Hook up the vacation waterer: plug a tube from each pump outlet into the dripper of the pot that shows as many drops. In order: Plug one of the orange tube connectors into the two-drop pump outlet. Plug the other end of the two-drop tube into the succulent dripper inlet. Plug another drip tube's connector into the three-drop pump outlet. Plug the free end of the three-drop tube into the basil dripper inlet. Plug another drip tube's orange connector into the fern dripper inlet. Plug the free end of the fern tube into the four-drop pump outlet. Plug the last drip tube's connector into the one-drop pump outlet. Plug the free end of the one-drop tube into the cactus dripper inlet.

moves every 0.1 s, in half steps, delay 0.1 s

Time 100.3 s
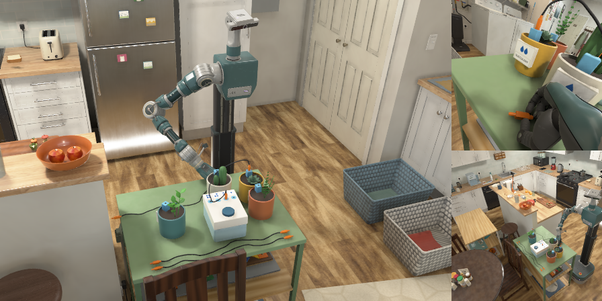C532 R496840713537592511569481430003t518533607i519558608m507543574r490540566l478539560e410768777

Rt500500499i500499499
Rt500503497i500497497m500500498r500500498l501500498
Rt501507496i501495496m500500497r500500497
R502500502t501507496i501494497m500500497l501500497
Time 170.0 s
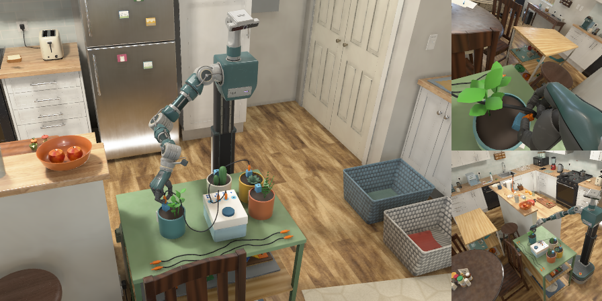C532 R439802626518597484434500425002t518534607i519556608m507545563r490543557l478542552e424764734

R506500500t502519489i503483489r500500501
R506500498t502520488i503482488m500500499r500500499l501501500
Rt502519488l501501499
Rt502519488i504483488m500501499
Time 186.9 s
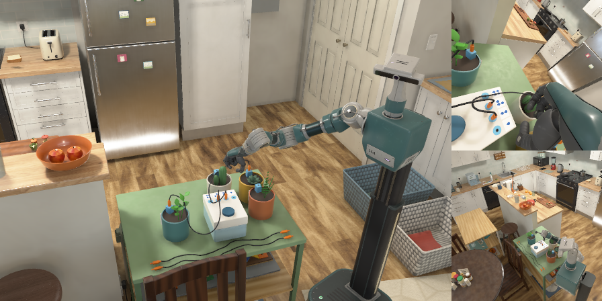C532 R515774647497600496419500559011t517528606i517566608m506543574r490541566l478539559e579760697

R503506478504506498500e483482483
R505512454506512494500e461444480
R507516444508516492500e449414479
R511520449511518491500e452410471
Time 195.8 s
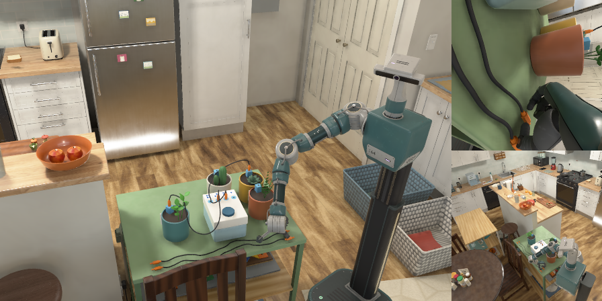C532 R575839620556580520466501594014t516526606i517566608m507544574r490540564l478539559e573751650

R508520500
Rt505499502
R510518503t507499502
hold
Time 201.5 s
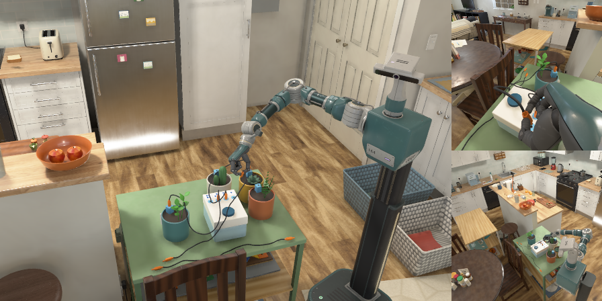C532 R524778645526583450411501454002t517534607i518557608m507546561r490544555l478542550e590717735

R498496544481470489500
R501498546481468487500
R504498544483470487500m500500501r500499501l500500501
R510502539485474489500
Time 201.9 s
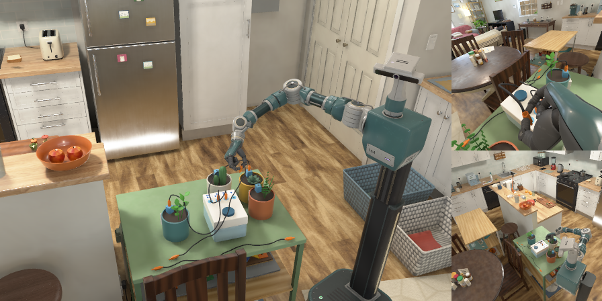C532 R524778657547571448425501434002t517534607i518557608m507545562r490544555l478542550e588717733

R516504533486476491500e483512481
R518506533489478489500
R522508533491480489500
R526516534491480489500
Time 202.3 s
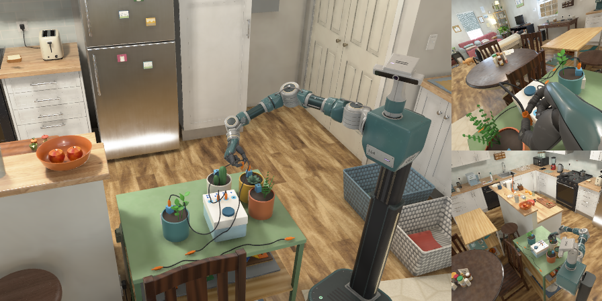C532 R527778663559563450436500424002t517534607i518557608m507545563r490543556l478542551e585719730

R524520529493482490500
R523524523495484490500
R519522515496488492500
R516520509496492494500
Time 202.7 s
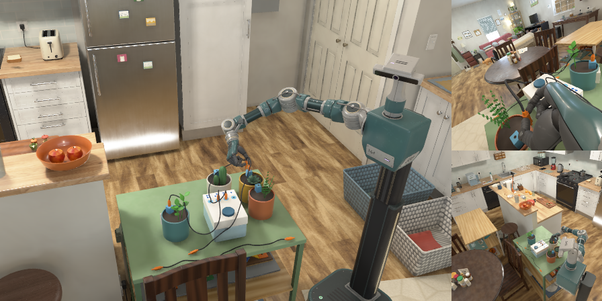C532 R532782670569556455446500416002t517534607i518557608m507545563r490543556l478542551e584725728

R510510505498496498500
R506504500500498500500t502516491l501500500
hold
hold
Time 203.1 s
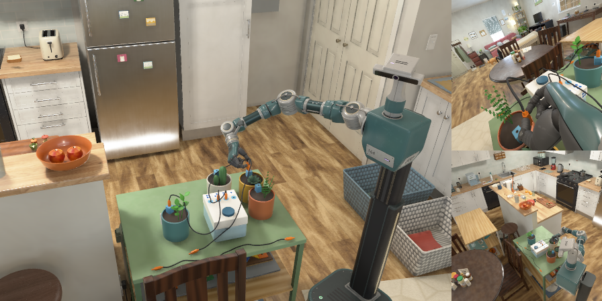C532 R533784671572554456448500414002t517534607i518557608m507545563r490543556l478542551e583728726

hold
hold
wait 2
Re500512498
hold
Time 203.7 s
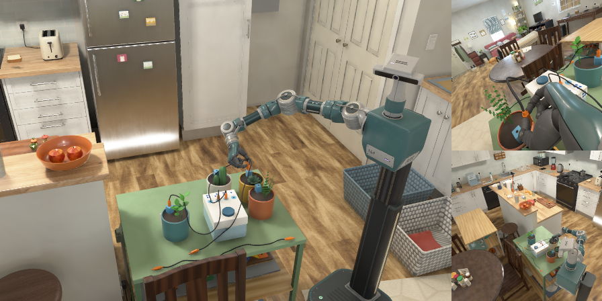C532 R533784670572554456448500414002t517534607i518557608m507545563r490543556l478542551e583728726

Re504520500
Re504524500
Re506524500
hold
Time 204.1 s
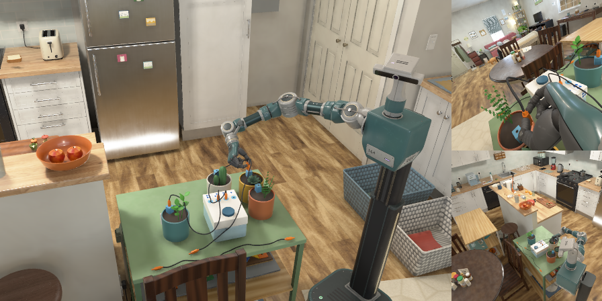C532 R533784671572554456448500415002t517534607i518557608m507545563r490543556l478542551e584731727

Re504522498
R504500498e508528498
Re506530496
R504500500e504528494
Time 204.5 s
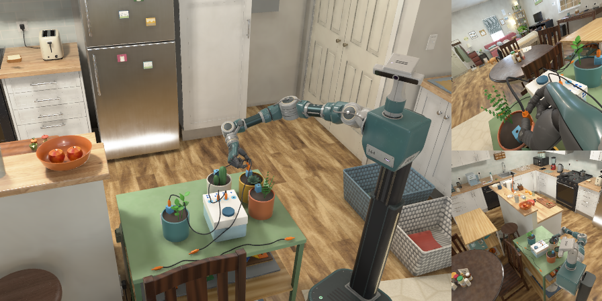C532 R533784670572554456448500414002t517534607i518557608m507545563r490543556l478542551e586737727

Re504530494
Re504532492
Re505534490
Re505534488
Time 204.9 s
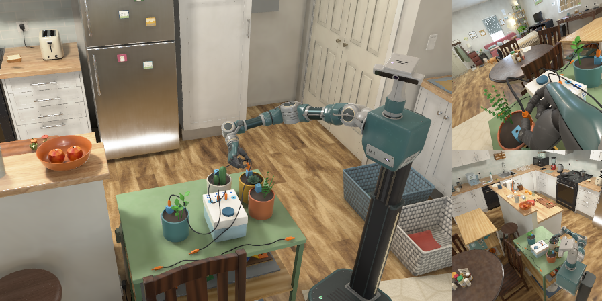C532 R533784671572554456448500414002t517534607i518557608m507545563r490543556l478542551e587742727

Re507536486
Re505538482
Re503538478
Re501538476
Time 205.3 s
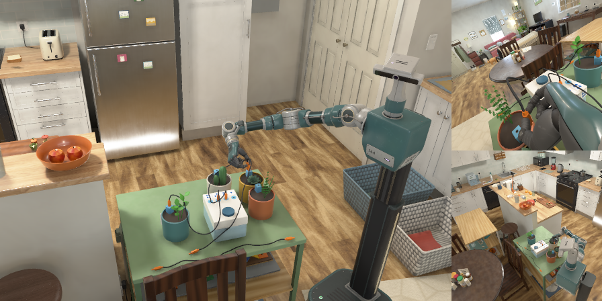C532 R533784671572554456448500415002t517534607i518557608m507545563r490543556l478542551e589750724

hold
hold
hold
R506500500
hold
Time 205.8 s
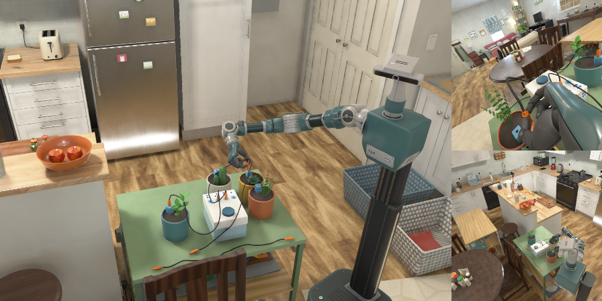C532 R533784670572554456448500415002t517534607i518557608m507545563r490543556l478542551e590755722

hold
R516506493498500498500
R531516484496500498500
R541522478494500498500
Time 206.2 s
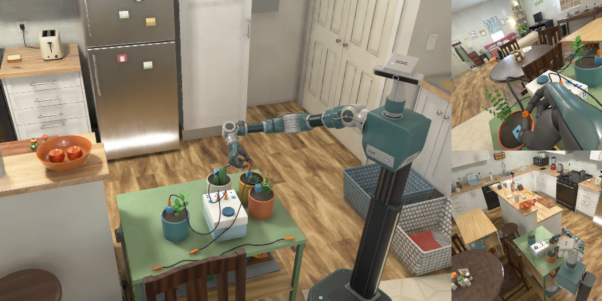C532 R534785670572554456448500414002t517534607i518557608m507545563r490543556l478542551e591755722

R543522478494500496500
R539524478496500496500
R535526480496500498500
R525526487496500498500
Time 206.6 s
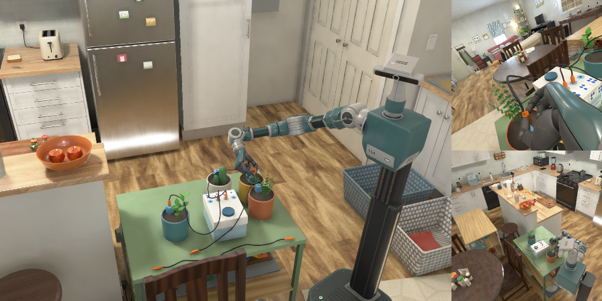C532 R543790665574550454448498414002t517534607i518557608m507545563r490543556l478542551e598761725

R514526493
R508524496
R506520498
R504512498
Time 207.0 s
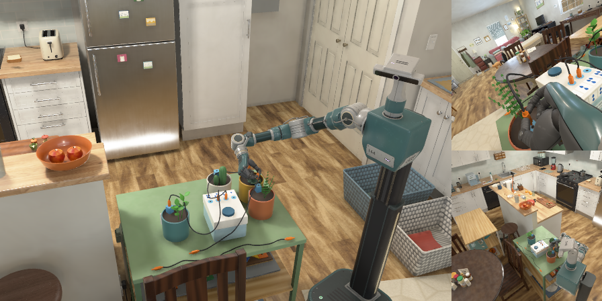C532 R545795663574549454448497414002t517534607i518557608m507545563r490543556l478542551e600763724

hold
hold
R504502500502500506500
R504502500501500510500
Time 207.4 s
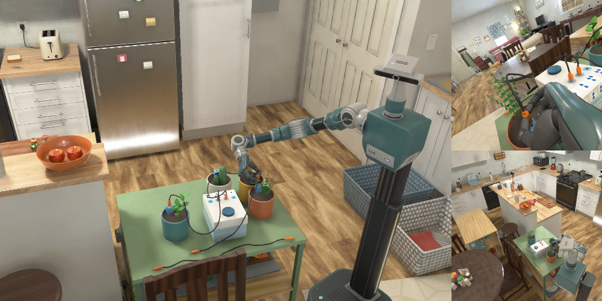C532 R545796663574549454448497414002t517534607i518557608m507545563r490543556l478542551e599764724

R504504498
R506506494
R508508492
R508508494
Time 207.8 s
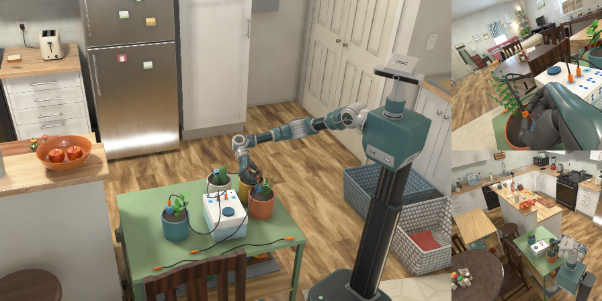C532 R545797663572552454448495414002t517534607i518557608m507545563r490543556l478542551e600764725

R508506494
R506506494
R506506498500500502500
R504508500498500504500
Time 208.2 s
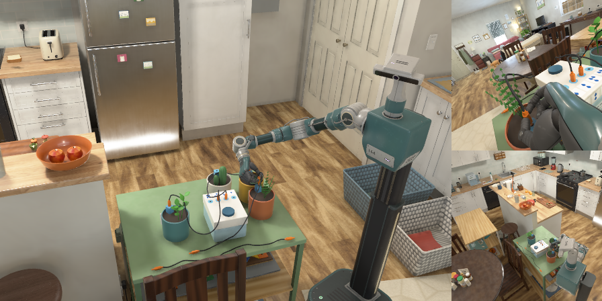C532 R546799662572552454448495414002t517534607i518557608m507545563r490543556l478542551e601765724

R502510502498500502500
R502510500502500498500
R502514500t503518489i504483490
R504514500t503521487i505481487
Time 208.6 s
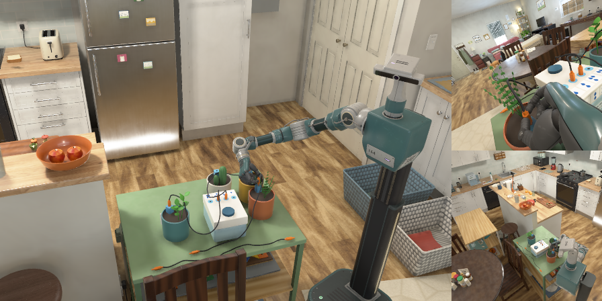C532 R546800662571553454449495414002t518535607i518557608m507545563r490543556l478542551e601765724

R504512500t502524484i505478484
Rt502526482i506476481
Rt503528480i507474478
Rt503529478i507473476
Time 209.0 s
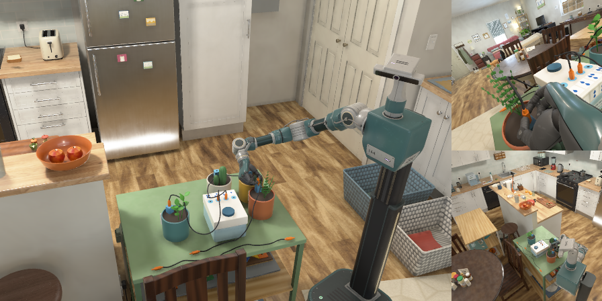C532 R546801662571553454449495414001t519535606i518558608m507545563r490543556l478542551e600766723

hold
hold
hold
hold
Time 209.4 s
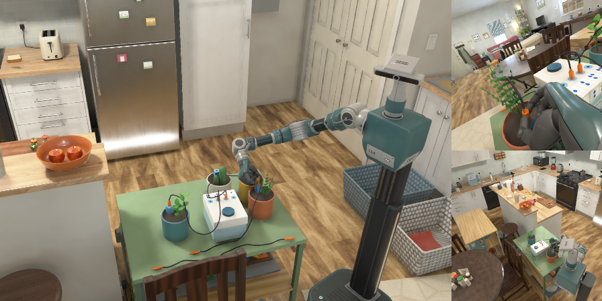C532 R546801662571553454449495414001t520536607i518558609m507545563r490543556l478542551e600766723

hold
hold
hold
hold
R508510500502500508500
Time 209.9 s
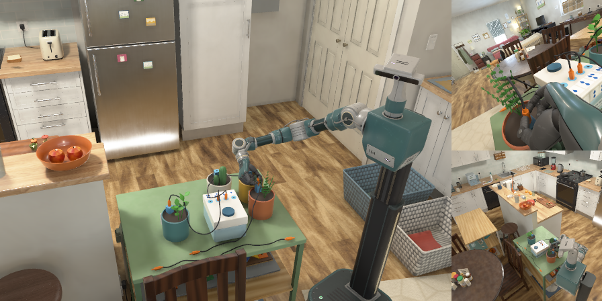C532 R546801662571553454449495414000t520536607i518558609m507545563r490543556l478542551e600766723

R510514501501500516500
R510512501501500518500
R510508501501502518500t501527478i507471475
R508508500501502512500
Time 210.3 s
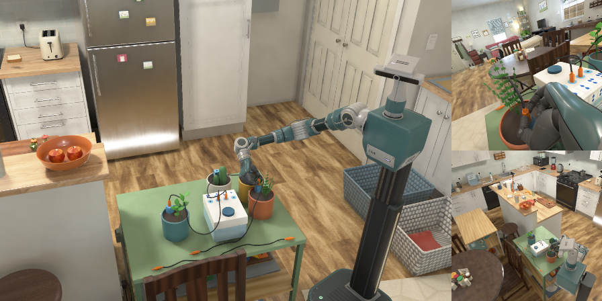C532 R546802662564562454449489414000t520536607i518559609m507545563r490543556l478542551e604766726

hold
R504512500500500494500
R504514498501500490500
hold
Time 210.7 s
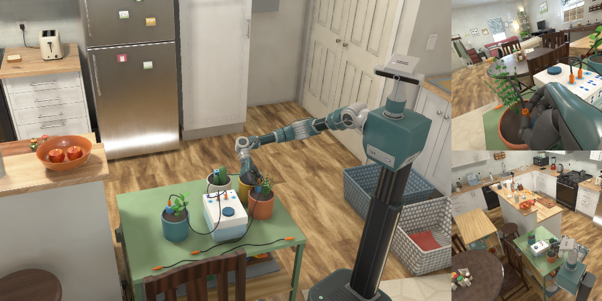C532 R546803662565561454449490414000t519537606i519559609m507545563r490543556l478542551e603766725

R506512500500500496500
R504510500
hold
hold
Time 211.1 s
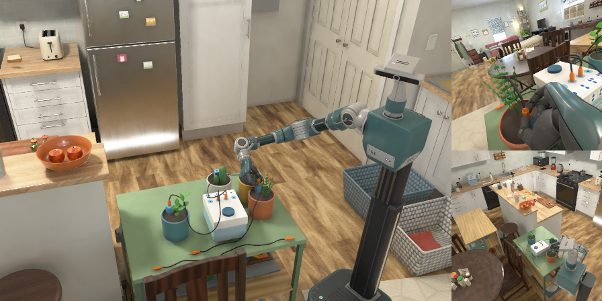C532 R546803662566560455450491414000t519537606i519559609m507545563r490543556l478542551e603766725

Rt502526479
hold
hold
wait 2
R504506500t501523483i506474479
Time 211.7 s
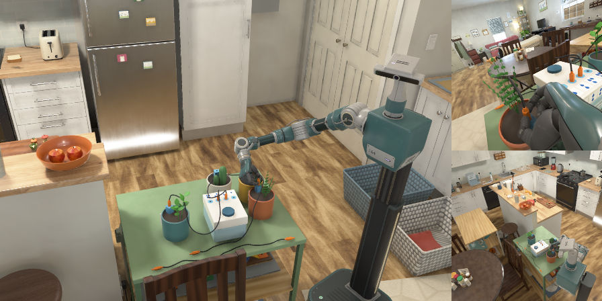C532 R546803662566560455449491414000t519537606i519559609m507545563r490543556l478542551e603766725

R504502500500500502500t500511494i502487493
R504500500504500504500t500499500i500500501
R504500500508502508500i500501500
R506498500513502517500t500498500i500502500
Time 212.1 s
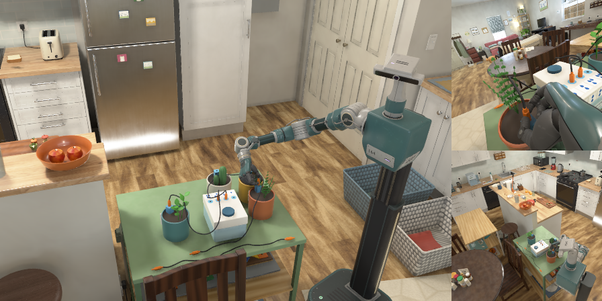C532 R546803662564563456450491414001t519536607i518559609m507545563r490543556l478542551e603765726

R506494500519504525500t500498500i500503500
R504492500521504527500t500495500i500505500m500500501
R504490498521502527500i500505499m500499505r500499502l500499501
R504490496521502527500t499497500i499502499m500498507r500498506l501498505
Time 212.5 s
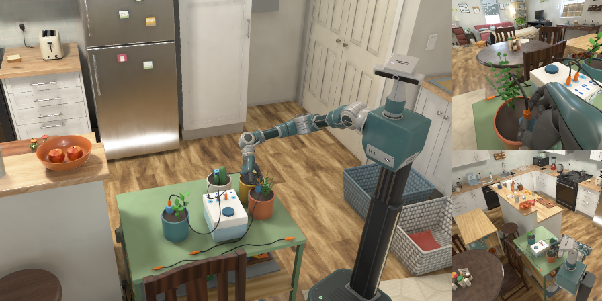C532 R546802663549580466449495414008t519531607i518564609m507545564r490543556l478542551e607760733

R504490498521502527500m500498508r500498505l500498504
R504488498521502527500i500498500m500500506r500497505l501498506
R504488498521502527500m500501504r500498503
R504488496523500525500m500501503r500499503l501500504
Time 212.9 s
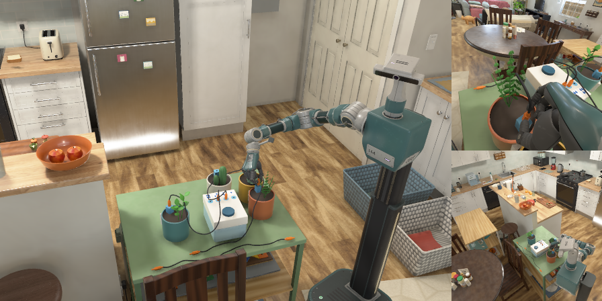C532 R546800663530593479449498414009t518530607i518564608m507543572r490539563l479539557e610754738

R506488496521500523500l500500502
R504492498511500517500
R504498500504500506500r500501501
Rr500501501
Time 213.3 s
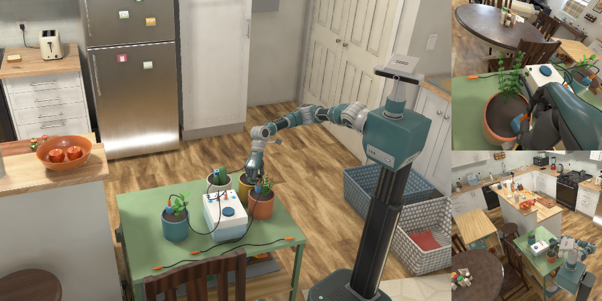C532 R546798663519598489449500414008t518530607i518563608m507544574r490539564l479539559e611751740

Rr500501501
R502502498t500503500i500497500r500500501
R500502498t500505500i501494500
hold
Ri501494500
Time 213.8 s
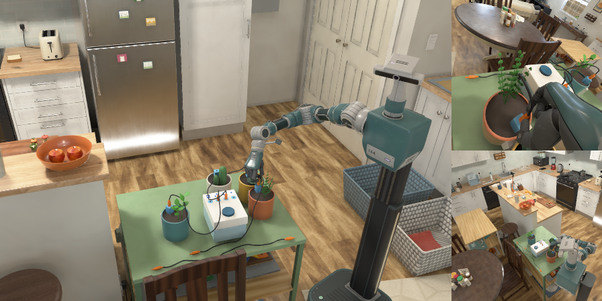C532 R545798663519597489449500414005t518532607i518561608m507544574r490540566l479539559e610751740

R502500498t500502500i500494500
Ri500494500
R502502498t500502499i500499499
R504508500t501506496i502492495m500500499r500501499l500500499
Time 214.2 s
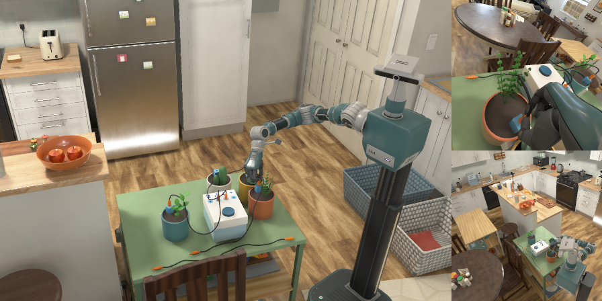C532 R545798663519597489449500414000t518535607i519555609m507544574r490540566l479539559e610751740

R504514500t501513492i503486491m500500497r500500497l501500498
R504516498t502518489i504481487l501500497
R506522498m500500497r500500497
R506528500m500500497r500500497l501500497
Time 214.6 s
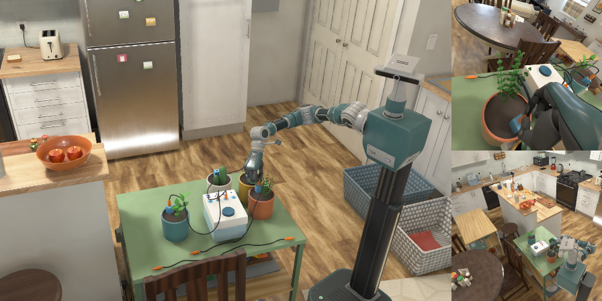C532 R545798662519598488449499414000t518536606i519554608m507544572r491540563l479539557e610751740

R506532500m500500497r500500497
R506534500m500500497r500500497l500500498
R506528500m500500497r500500497l500500498
R508532500
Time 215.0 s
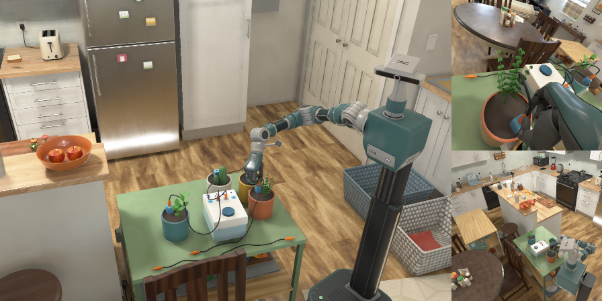C532 R545800662518598488449499414000t518536605i519554607m507544568r491540560l479539555e610752740

R508536500m500500497r499501498l500501498
R508536500
R508538500m500500497
Rm500501498r500501499l500501499
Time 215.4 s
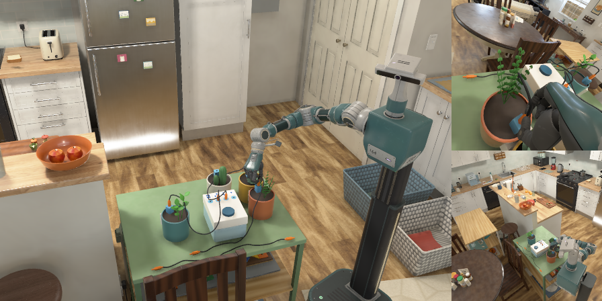C532 R545800662518598488449498414000t518535604i519554607m507544564r490541558l479540552e610752740

R508540500
hold
Ri504481489r500501499l500501499
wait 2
R508528500
R508520500
R508512502
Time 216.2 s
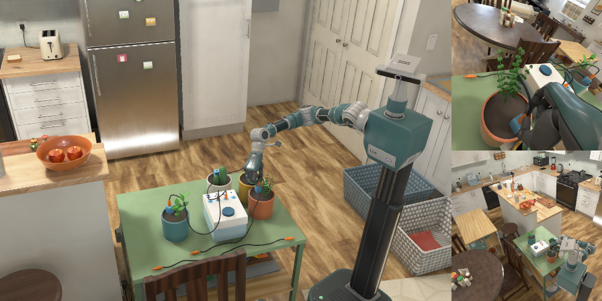C532 R545800662518598488449499414000t518535604i519554607m507545563r490542556l478542551e610752740

R510506503
R508506500
R508506500
hold
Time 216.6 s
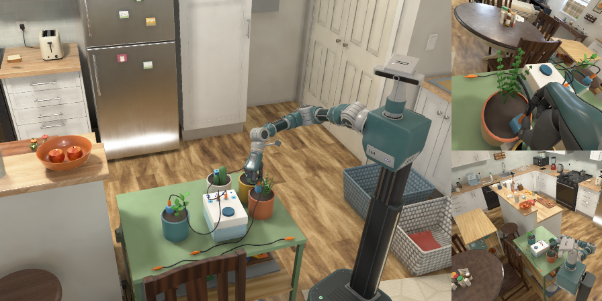C532 R545800662519598489449500414000t518536606i519554608m507545563r490542556l478542551e610752740

hold
R506506500t502516490i504483488r500501500l500500501
R506504498t501507496i502494494m500499505r500500503l501499503
Rt500496500i500506498m499498508r500498508l501498507
R504500500t499492501i498511500m499500507l500498504
R502488500t499490502i498512501m500500506r500499503
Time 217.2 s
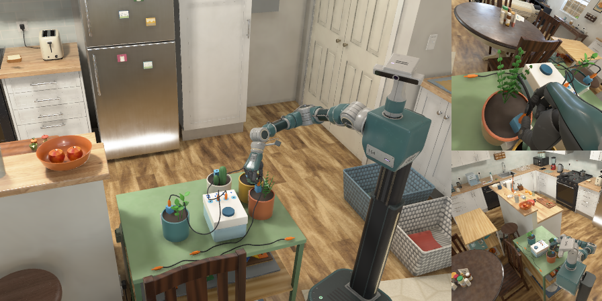C532 R545800662519597489449500414000t518536605i519557606m506543569r490541561l479540555e610752740

R500476500t499493501i498508501m500500504r500500502l500500502
R500466500t500498500i500502500r500500502
R500456502
R498452502i500499500m500500501r500500502l500500502
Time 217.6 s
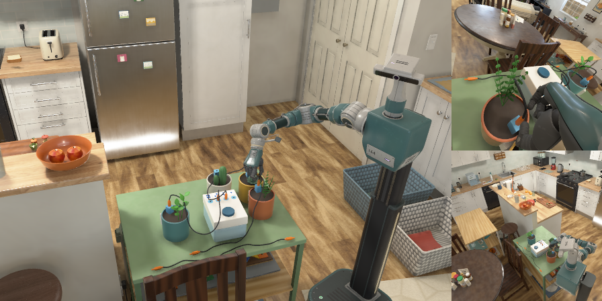C532 R544792663519597489449500414012t517528607i518566608m506543574r490540565l478540558e609750741

R498458502
R500474500
hold
hold
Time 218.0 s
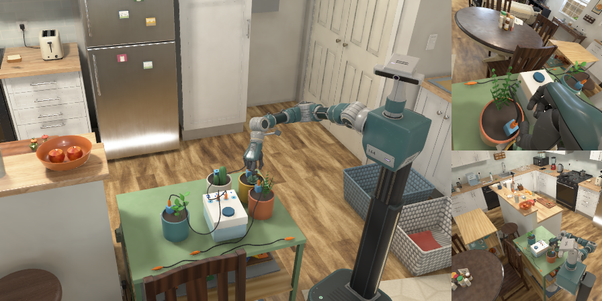C532 R544786663519597489449500414012t517528607i517566608m506543574r490540566l478539559e608748741

hold
R500498498500506500500
R498496498500510500500
R498492496498514498500
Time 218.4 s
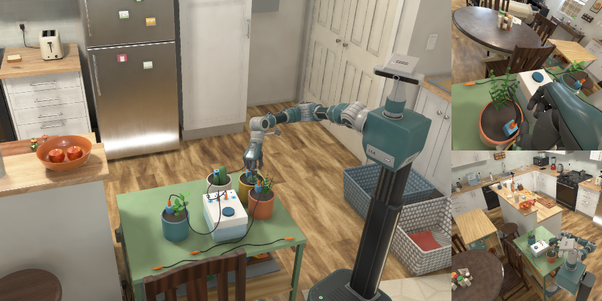C532 R543786663519597488446500416012t517528607i517566608m506543574r490540566l478539559e608748741

R496490496498520498500
R492488496498526498500
R492486494498528498500e502492504
R490482491498532498500
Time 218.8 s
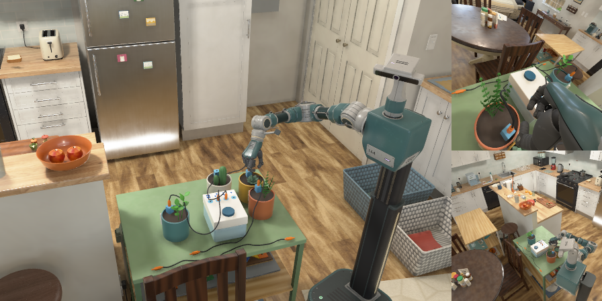C532 R541783662519597484434500425012t517528607i517566608m506543574r490540566l478539559e609748741

R488480491498536498500
R488480491498538498500
R488480491496538498500
R488480491496538500500
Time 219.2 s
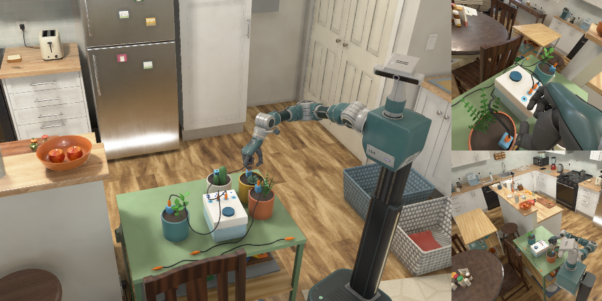C532 R538779660515596477416500446012t517528607i517566608m506543574r490540566l478539559e609747742

R489480489498538500500
R489482489498538498500
R488482491496538498500
R489484489496538500500
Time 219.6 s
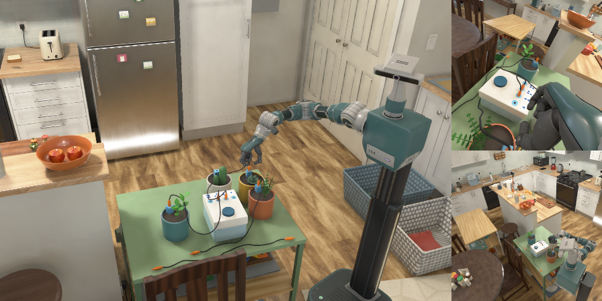C532 R535774658509595472404500472012t517528607i517566608m506543574r490540566l478539559e607746741

R489484489496538500500
R487486489496538500500
R487488489496538500500
R487490487496538500500e468460492
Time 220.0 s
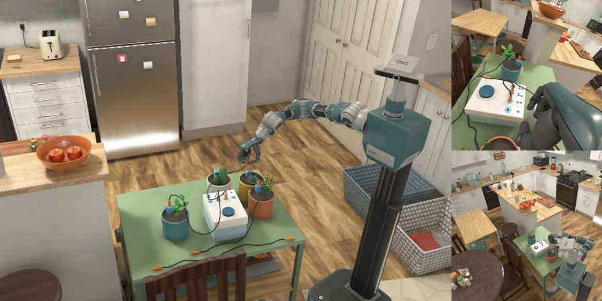C532 R531771656500595467400500500012t517528607i517566608m506543574r490540566l478539559e603743740

R489494487496536500500e466448492
R491496489496530502500
R492498492498524502500
R492500492498522500500e475456489
